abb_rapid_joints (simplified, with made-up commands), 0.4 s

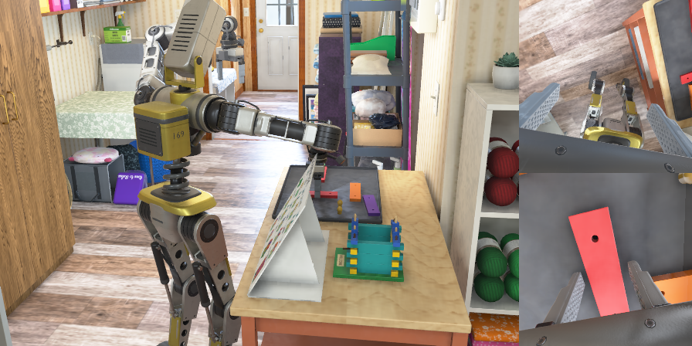R joints 71 62 -92 106 -104 75 101, 403 -289 23, -1 0 -100, -82 -58 1, 56. L joints 141 33 -110 96 -47 97 -122, 381 133 403, 0 0 -100, 0 -100 0, 110. Torso joints 470. Base. Camera -1149 -1485 797, 68 65 -34, 69 -73 -3
T_ROB_R: MoveAbsJ [70.8,62.0,-91.5,106.4,-104.0,75.3,101.2], v10, fine, tool0;
T_ROB_R: g_MoveTo 56.1;
T_ROB_L: MoveAbsJ [141.4,32.6,-109.5,95.6,-47.3,97.0,-121.8], v10, fine, tool0;
T_ROB_L: g_MoveTo 110.0;
Set_torso [469.6];
Set_base [0.0,0.0,0.0];

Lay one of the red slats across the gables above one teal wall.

T_ROB_R: MoveAbsJ [70.3,61.8,-91.7,106.0,-104.5,74.7,101.2], v20, fine, tool0;
Set_base [0.1,0.0,0.0];
